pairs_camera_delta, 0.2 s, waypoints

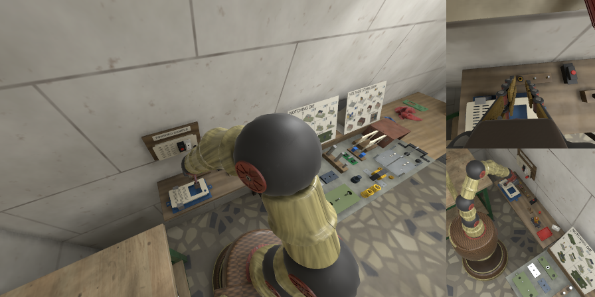R -167 132 832, -18 26 95, 93 -28 25, 23. Camera 1718, 0 -65 -76

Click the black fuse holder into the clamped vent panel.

position x=+0 y=+1 z=+4 rotation rx=+0.3 ry=-0.4 rz=-0.4
